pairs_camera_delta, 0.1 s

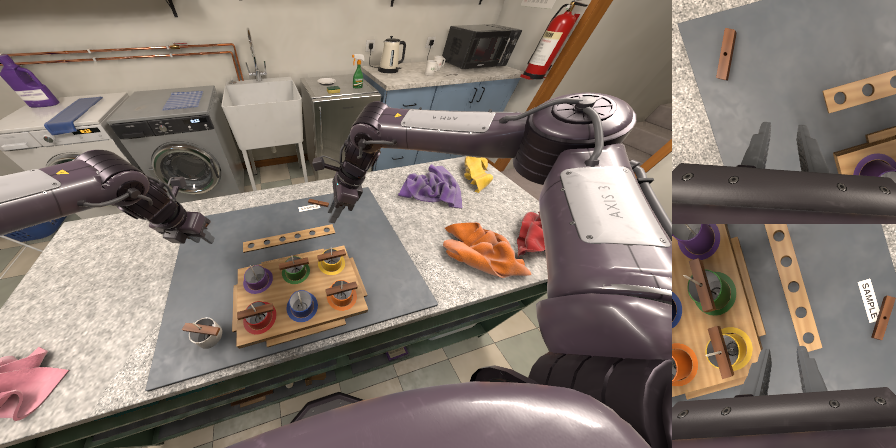R -10 -28 658, -34 66 67, -7 -73 68, 29. L -371 41 632, 3 43 90, 100 6 -7, 29. Base. Camera 599, 0 -68 -74

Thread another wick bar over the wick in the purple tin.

R: position x=-10 y=-22 z=+44 rotation rx=+0.4 ry=+1.9 rz=+6.4 | L: position x=-32 y=-21 z=+36 rotation rx=+1.4 ry=+1.4 rz=+1.5 | base forward=+0 left=+0 turn_left=+0.0
